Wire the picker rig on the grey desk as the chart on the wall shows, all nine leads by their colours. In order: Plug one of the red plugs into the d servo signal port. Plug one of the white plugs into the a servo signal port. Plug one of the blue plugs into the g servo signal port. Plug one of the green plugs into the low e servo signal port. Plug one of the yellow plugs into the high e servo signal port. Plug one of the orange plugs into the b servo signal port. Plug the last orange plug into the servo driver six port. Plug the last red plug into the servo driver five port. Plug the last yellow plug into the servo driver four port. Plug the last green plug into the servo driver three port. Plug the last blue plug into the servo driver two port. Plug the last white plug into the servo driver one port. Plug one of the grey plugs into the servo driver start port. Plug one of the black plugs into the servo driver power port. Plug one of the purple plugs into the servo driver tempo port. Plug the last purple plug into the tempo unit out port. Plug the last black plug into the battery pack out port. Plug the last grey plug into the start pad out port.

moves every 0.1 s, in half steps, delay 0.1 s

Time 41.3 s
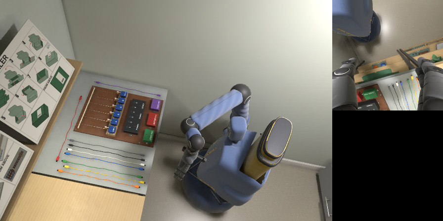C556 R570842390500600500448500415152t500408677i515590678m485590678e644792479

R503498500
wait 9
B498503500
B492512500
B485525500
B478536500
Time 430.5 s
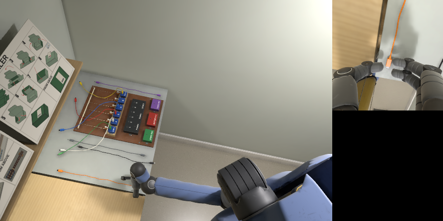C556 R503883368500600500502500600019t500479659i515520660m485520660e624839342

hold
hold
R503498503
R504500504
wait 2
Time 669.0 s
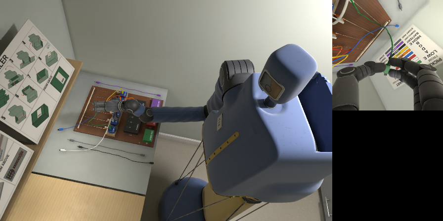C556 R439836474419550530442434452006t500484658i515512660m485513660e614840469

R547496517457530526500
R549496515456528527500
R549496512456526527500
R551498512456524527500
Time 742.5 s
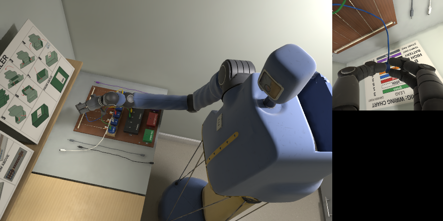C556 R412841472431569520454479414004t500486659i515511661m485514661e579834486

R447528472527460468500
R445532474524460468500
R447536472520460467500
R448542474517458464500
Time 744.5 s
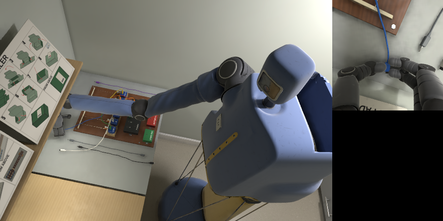C556 R378887456500600500516500401004t500485659i515511661m485513660e505806450

Rt500498500i500503500m500502501
R503500500t500497500i500504500m500504501
Rt500495500i500505500m500505500
Rt500493500i500508499m500507499
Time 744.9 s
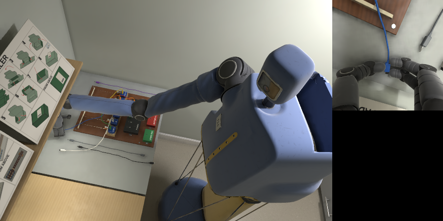C556 R378888456500600500516500401011t500482659i515514661m485517661e505806450

Rt500496500m500504500
Ri500504500m500502500
hold
hold
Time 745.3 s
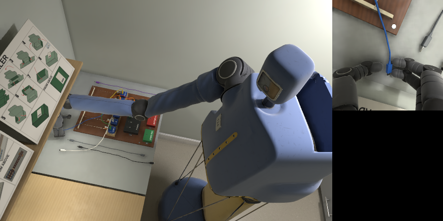C556 R378888456500600500516500401020t500478659i515520660m485521660e505806450

hold
hold
R503498497
R503500497
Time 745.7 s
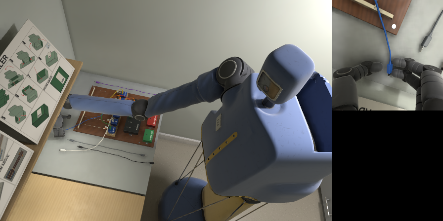C556 R378888456500600500516500401020t500478659i515520660m485521660e505806450

hold
R503498500
hold
hold
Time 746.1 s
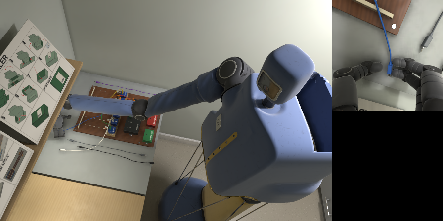C556 R378888456500600500516500401020t500478659i515520660m485521660e505806450

hold
Rt500501500m500499500
R503496497
R503494494
R501492490
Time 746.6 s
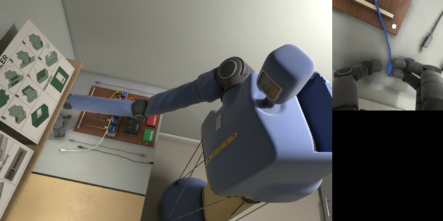C556 R378888456500600500516500401019t500479659i515520660m485520660e505806450

R501490484
R502492480
R505494480
R505496483
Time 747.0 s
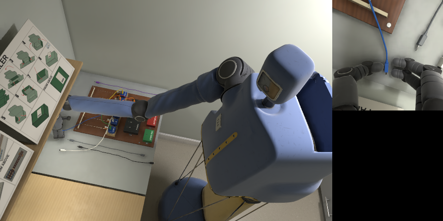C556 R378887453500600500516500401019t500479659i515520660m485520660e506807448

R505494486t500499500
R504492487
R504492487
R504492487
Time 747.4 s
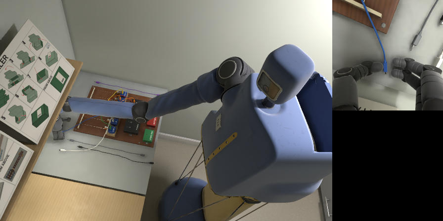C556 R379887450500600500516500401019t500478659i515520660m485520660e506808447

R504492490
R505490494
R506488500
R506484505
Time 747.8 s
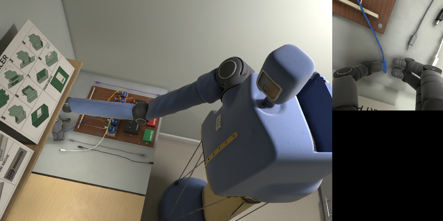C556 R379886449500600500516500401019t500478659i515520660m485520660e507808446

R505486510
R503490508
R503494506
hold
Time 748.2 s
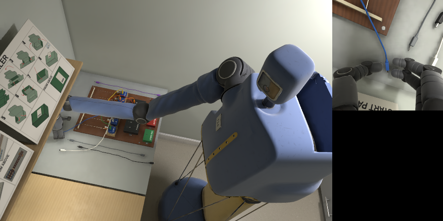C556 R379884451500600500516500401019t500478659i515520660m485520660e507808446

hold
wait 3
R504494498
hold
hold
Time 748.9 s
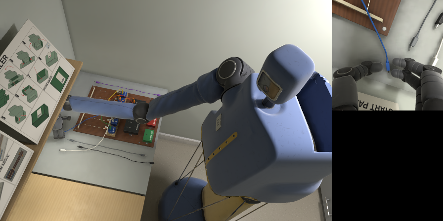C556 R380884451500600500516500401019t500478659i515520660m485520660e507809446

hold
R510500501500478500500
R516506504500458500500
R513510504500468500500
R504510501500488500500
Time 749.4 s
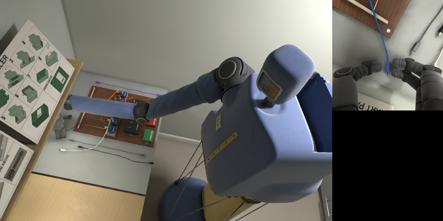C556 R381885452500600500534500406019t500478659i515520660m485520660e508809448

R501506501
R500502503
R499498504
R499496507
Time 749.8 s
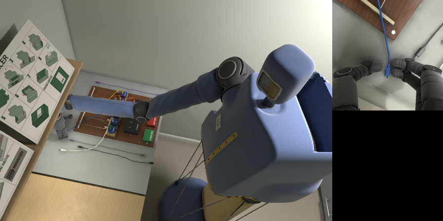C556 R381887453500600500536500407019t500478659i515520660m485520660e507808449

R500494506
R500494506
R500492503
R500490503
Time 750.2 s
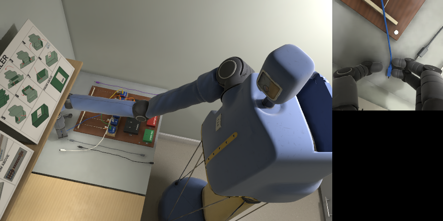C556 R381887454500600500536500407019t500478659i515520660m485520660e506807450

R500488500
R499486499
R497484494
R495482493
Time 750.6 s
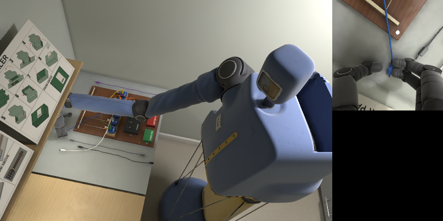C556 R380885455500600500536500407019t500478659i515520660m485520660e506807449

R497486494
hold
hold
R507500493500492500500
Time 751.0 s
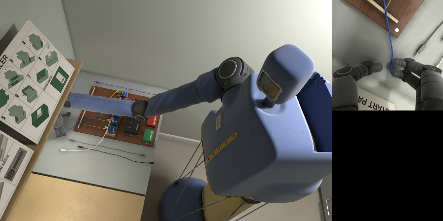C556 R379883454500600500536500407019t500478659i515520660m485520660e505806449

R509506487500484500500
R511510488
R508510494
R504508498
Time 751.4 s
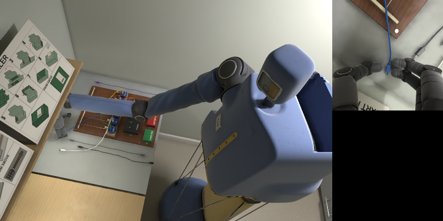C556 R380886453500600500542500409019t500478659i515520660m485520660e506807449

R501506501
R500502506
R499498507
R499494507
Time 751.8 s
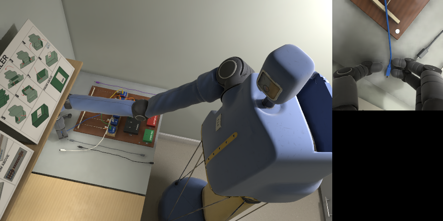C556 R380888454500600500542500409019t500478659i515520660m485520660e505806450

R500492506
R500492506
R500492506
R500494506
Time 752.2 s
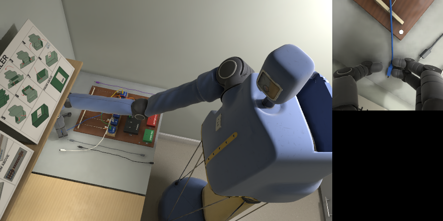C556 R380887455500600500542500409019t500478659i515520660m485520660e505805451

R500494506
R500492506
R502492504
R501494501
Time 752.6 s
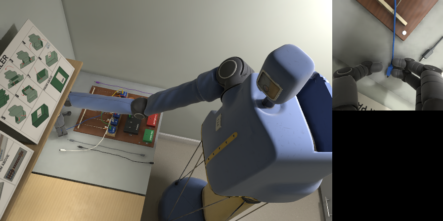C556 R379886457500600500542500409019t500478659i515520660m485520660e504805452

R501494501
R500490500
R498488496
R498486487
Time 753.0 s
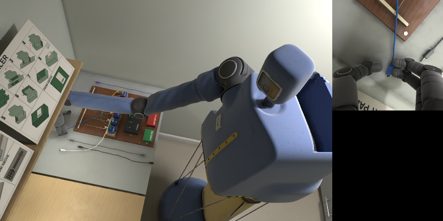C556 R379886458500600500542500409019t500478659i515520660m485520660e504805452

R499486480
R501490482
R502494489
hold
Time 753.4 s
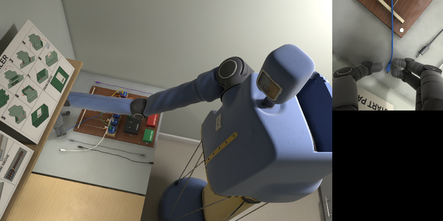C556 R378884454500600500542500409019t500478659i515520660m485520660e504804450

hold
hold
R503498497501498501500
R506502497501496501500
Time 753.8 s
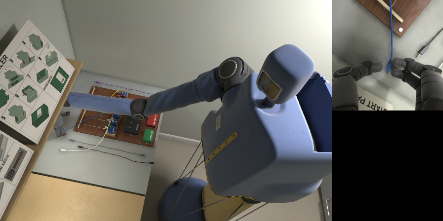C556 R378884454500600500542500409019t500478659i515520660m485520660e504805450

R508508497
R510512498
R508512500
R504508501
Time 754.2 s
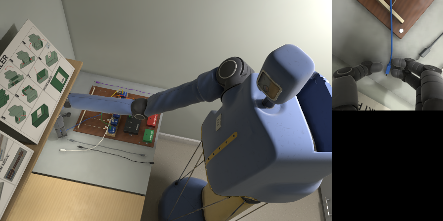C556 R379887454500600500544500410019t500478659i515520660m485520660e505805451

R502502504
R500496506500500500500
R502494504
R502492504
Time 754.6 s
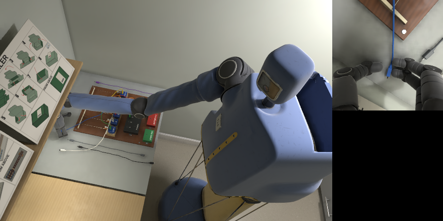C556 R379888456500600500544500410019t500478659i515520660m485520660e504805452

R502490504
R500486506
R500488506
R499488507
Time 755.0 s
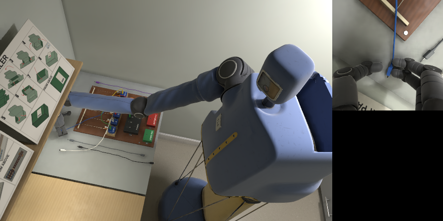C556 R379886457500600500543500410019t500478659i515520660m485520660e504804453

R499490507
R499490507
R499492507
R499492507
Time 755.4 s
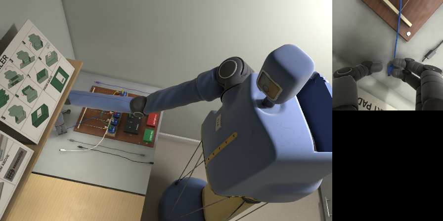C556 R378885459500600500544500410019t500478659i515520660m485520660e503803454

hold
hold
hold
R500492489500494500500
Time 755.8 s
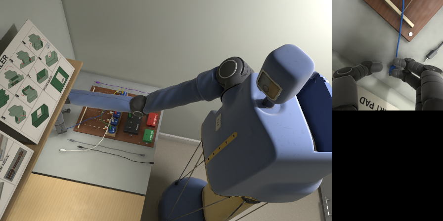C556 R378885460500600500544500410019t500478659i515520660m485520660e503803454

R496490480500490500500
R493492475500492500500
R493498478
R498498485
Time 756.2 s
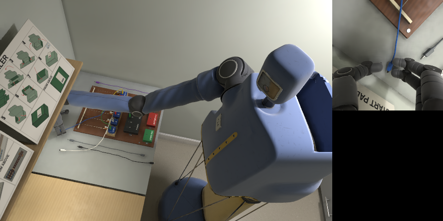C556 R376884456500600500548500412019t500478659i515520660m485520660e501801453

hold
hold
hold
hold
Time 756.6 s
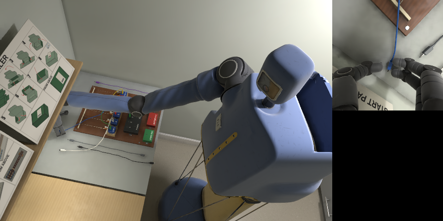C556 R376884455500600500548500412019t500478659i515520660m485520660e501801452

hold
R506498500500496500500
R507500501500492500500
R509500502500492500500
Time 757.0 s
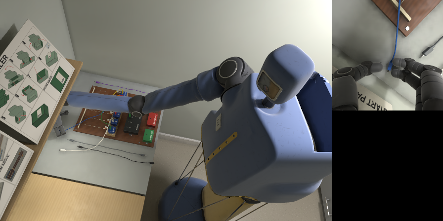C556 R376885455500600500550500413019t500478659i515520660m485520660e501801452

R510500501500492500500
R510502501500492500500
R508502500500492500500
R504502498
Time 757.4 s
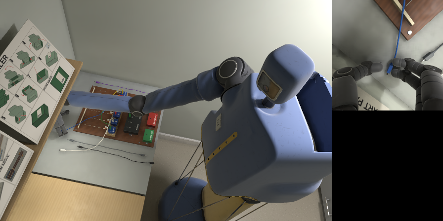C556 R378886456500600500556500417019t500478659i515520660m485520660e502802454

R501502496
R498502496
R498502496
R500502497
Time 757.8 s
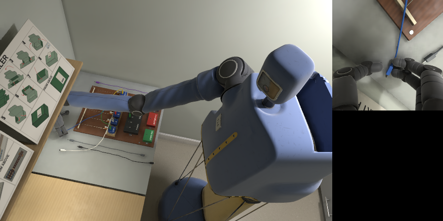C556 R377887456500600500556500417019t500478659i515520660m485520660e501801454

R501502496
R500502494
R503496500
R504494498
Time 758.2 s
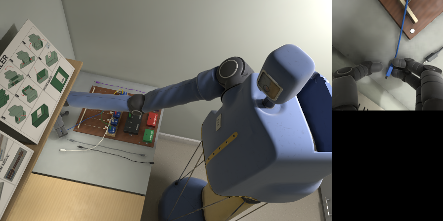C556 R377888456500600500556500417019t500478659i515520659m485520660e500800454

hold
R503496497
hold
hold
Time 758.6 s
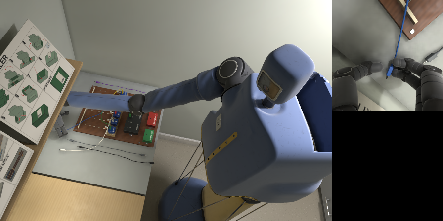C556 R377888456500600500556500417019t500478659i515520660m485520660e501801454

R504492493
R505492488499502501500
R508496491500512500500
R510498498500520500500
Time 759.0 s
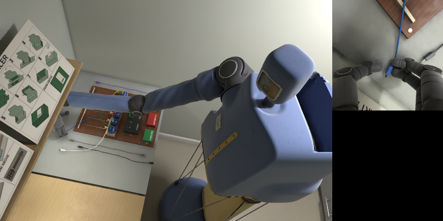C556 R378887455500600500553500415019t500478659i515520660m485520660e502802453

R507498501500518500500
R504498504500510500500
R500494506
R500492506
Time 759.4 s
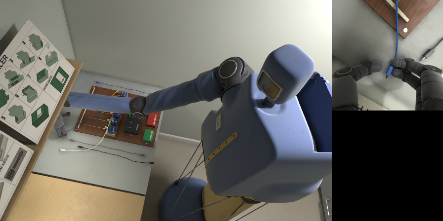C556 R378888456500600499545499411019t500478659i515520660m485520660e502803453

R500490506
R500488506
R500486506
R502488507
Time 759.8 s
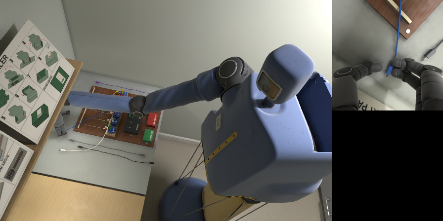C556 R377886457500600499545499411019t500478659i515520660m485520660e502803453

R502490507
R499492507
R499492507
R500494508
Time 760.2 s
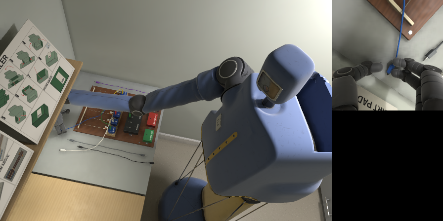C556 R377885459500600500545500411019t500478659i515520660m485520660e501801454

R500498506
R500500506
R500500503
R501498501
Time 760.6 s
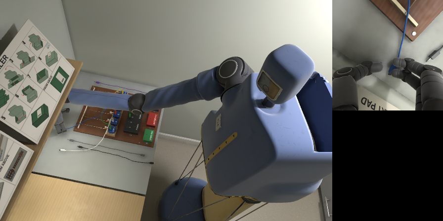C556 R376886461500600500545499411019t500478659i515520660m485520660e501800456

R503498500
R503498500
hold
hold
